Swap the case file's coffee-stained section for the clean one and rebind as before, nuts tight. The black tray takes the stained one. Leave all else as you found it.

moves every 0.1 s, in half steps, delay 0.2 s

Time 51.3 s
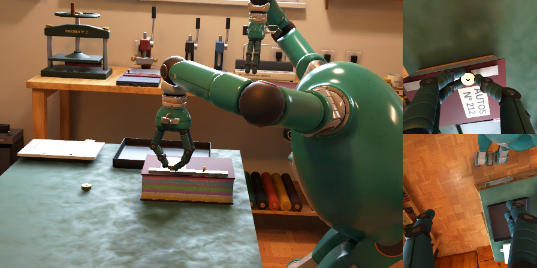C515 R547568732500600500479500402126t500425646i512574647m488574647e578541792 L487613597500600500402500519015t500515644i512484645m488482646e534560540

L499498498502390501500
L500498500502388499500t500476488i500520492m500522491
L500500500502388499500t500474485i500523490m500524489
L500500500501390502500t500471483i500525488m500526488
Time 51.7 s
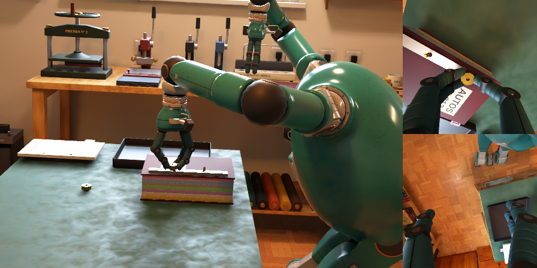C515 R547567732500600500479500402126t500425646i512574647m488574647e578541792 L487613597500600500418500443014t500515644i512485645m488483646e535560539

L500498500501390502500
L498498501500388500500
L498500501502388499500e501492502
L498500501501390502500
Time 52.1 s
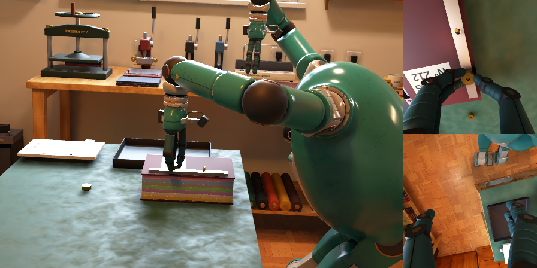C515 R547567732500600500479500402126t500425646i512574647m488574647e578541792 L488613597500600500485500401013t500515644i512485645m488484646e536559539

L498500501501390502500
L496500501501388502500
L496500501501388502500
L496500501500390500500
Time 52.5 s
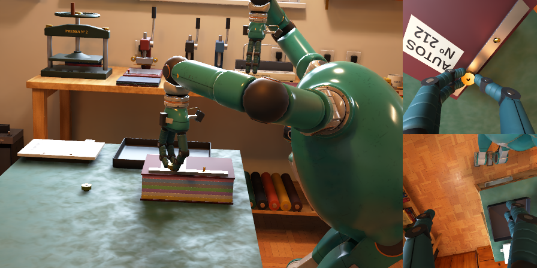C515 R548568732500600500479500402126t500425646i512574647m488574647e578541792 L488613597500600500562500421013t500515644i512486645m488484646e536558539

L496500499502390499500
L496500499501390502500
L496500499501390502500
L496500499501388502500
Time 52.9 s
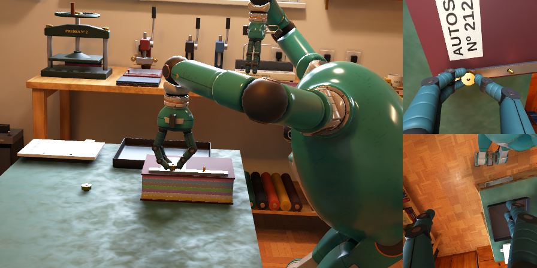C515 R547568732500600500479500402126t500425646i512574647m488574647e578541792 L489613597501600500600499491013t500515644i512486645m488484646e535559539

L496500499500388500500
L496500499500388500500
L495500497502390499500e502492501
L495500497501390502500
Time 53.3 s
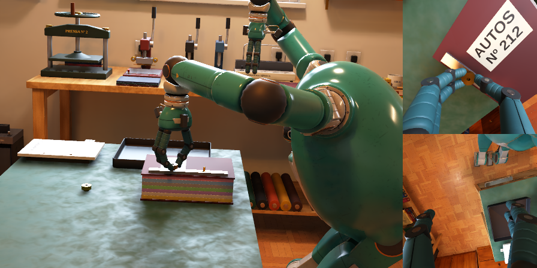C515 R547568732500600500479500402126t500425646i512574647m488574647e578541792 L488613598500600500574500567013t500515644i512486645m488484646e535559539

L497500497501390502500
L497500497500388500500
L497500497502396499500
L497500497500434500500
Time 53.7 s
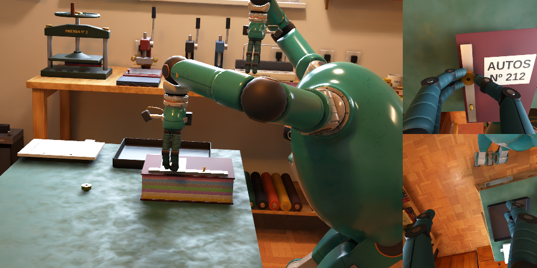C515 R547567732500600500479500402126t500425646i512574647m488574647e578541792 L488613598500600500502500600013t500515644i512486645m488484646e535558540

L499500498
hold
hold
L499500498500502500500t500484493i500513495m500513495
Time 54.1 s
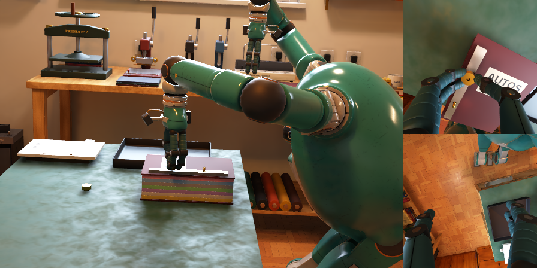C515 R547568732500600500479500402126t500425646i512574647m488574647e578541792 L487613598500600500464500593013t500515644i512486645m488484646e535558540

L499500498500504500500t500499500i500501500m500501500
L499500498500508500500t500501500i500499500m500499500
L499500498500516500500t500502500i500497500m500498500
L500500500500532500500t500503500i500497500m500496500
L500500500500550500500i500496500m500496500
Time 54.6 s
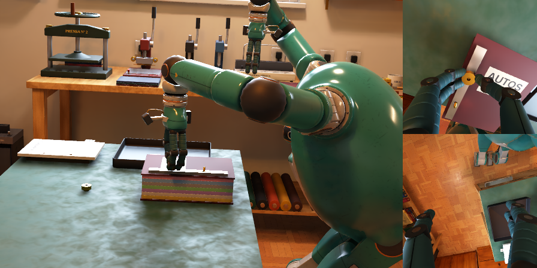C515 R547568732500600500479500402126t500425646i512574647m488574647e578541792 L487613598500600500466500594017t500517645i512485646m488483646e535558540

L502500499500576500500t500502500
L502498499500596500500
L502498499498606501500t500501499
L502500499498608501500t500500499
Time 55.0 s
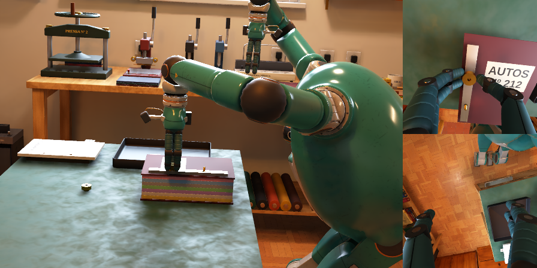C515 R547568732500600500479500402126t500425646i512574647m488574647e578541792 L488613598500600500503500600024t500520645i512481646m488479646e535559540

L502500499500608500500t500501500i500498500m500499500
L502500499499608498500t500502501e502494499
L499500498498608501500i500498500
L499500498498608501500t500502501i500498501m500499500
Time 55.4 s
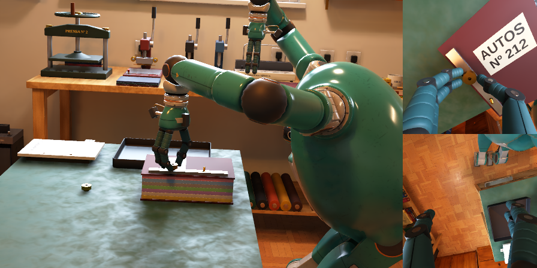C515 R547568732500600500479500402126t500425646i512574647m488574647e578541792 L488613597500600500573500568025t500521644i512480646m488478646e535559539

L501500498498608499500
L500498500499608498500
L499500498500608500500t500501500
L499500498500608500500
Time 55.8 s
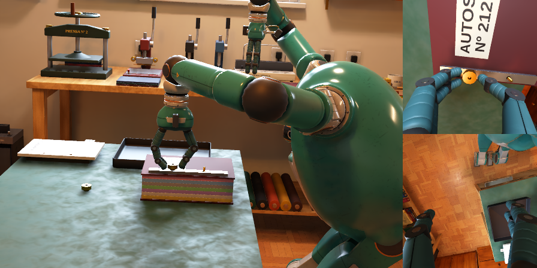C515 R547568732500600500479500402126t500425646i512574647m488574647e578541792 L488613597500600499600500495029t500523645i512477646m488477646e536558539

L499500498498608501500t500501500
L498502499498608501500
L498500501498608501500
L498500501499606498500
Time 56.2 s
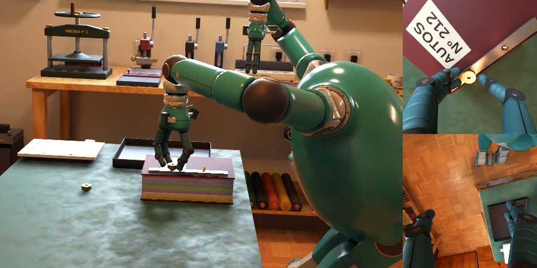C515 R547568732500600500479500402126t500425646i512574647m488574647e578541792 L488613597500600500566500425030t500524645i512477647m488477646e536559539

L498500501499606498500e499496502
L498500501498608501500
L498498501498608501500
L500500500498608501500
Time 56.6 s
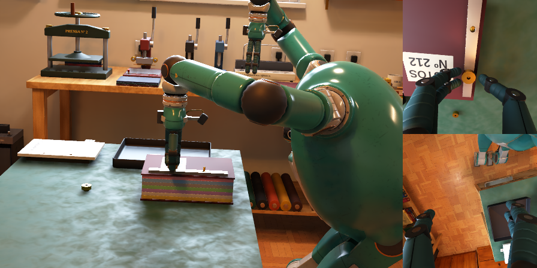C515 R547568732500600500479500402126t500425646i512574647m488574647e578541792 L488613597501600500493500400031t500524645i512477647m488477646e535559539

L498500501500608500500
L498500501500608500500
L501500502498608499500
L501500502498608501500
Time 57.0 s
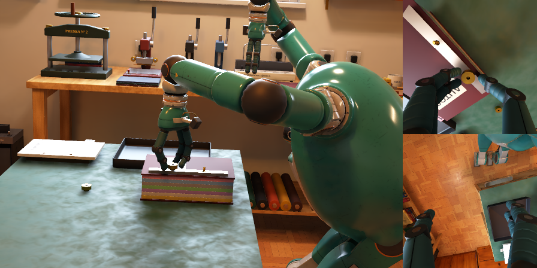C515 R547567732500600500479500402126t500425646i512574647m488574647e578541792 L487613597500600500424500435031t500524645i512477647m488477646e535559539

L499500502498608501500
L501500502500608500500
L501500502499608498500
L500500500498600501500e499496502
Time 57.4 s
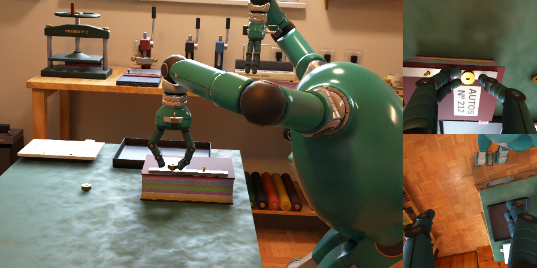C515 R547568732500600500479500402126t500425646i512574647m488574647e578541792 L487613597500600500400500510031t500524645i512477647m488477646e535560539

L500500500498562501500
L500500500500524500500
hold
L500500500
